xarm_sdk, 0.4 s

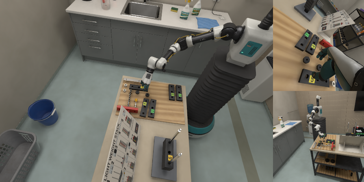R 433 -594 96, 1 -8 -100, 99 12 0, 53, tips 15 13 124, 23 80 126, 6 80 125, -10 40 66, -21 39 59. Base. Camera 1180 -408 1048, -56 -20 -80, -43 90 7
arm.set_servo_cartesian([432.9, -594.4, 96.5, -180.0, 4.8, 96.8])
arm.set_gripper_position(467)
arm.move_thumb(14.6, 12.6, 124.1)
arm.move_index(23.4, 80.4, 125.7)
arm.move_middle(6.0, 80.4, 125.3)
arm.move_ring(-9.9, 40.2, 66.1)
arm.move_little(-21.4, 39.1, 59.3)
base.move(0.0, 0.0, 0.0)

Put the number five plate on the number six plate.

arm.set_servo_cartesian([432.5, -593.8, 97.3, -180.0, 4.9, 96.8])
arm.set_gripper_position(468)
arm.move_index(23.4, 80.6, 125.7)
arm.move_middle(6.8, 80.5, 125.1)
arm.move_ring(-9.9, 40.2, 66.2)
arm.move_little(-21.2, 39.1, 59.4)
base.move(-52.2, -34.5, 3.2)
